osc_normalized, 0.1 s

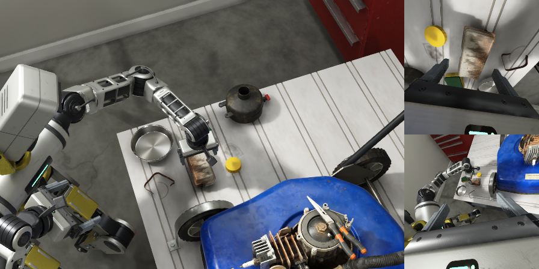R 327 -69 550, 11 76 -64, 92 -32 -23, 110. L 374 389 103, -11 11 -99, -71 -71 0, 100. Camera 966 -480 1823, -30 46 -83, 89 45 -7

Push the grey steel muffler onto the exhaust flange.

[0.000, 0.000, 0.000, 0.000, 0.000, 0.000, -1.00, 0.001, 0.003, -0.056, 0.000, 0.000, 0.000, -0.82]
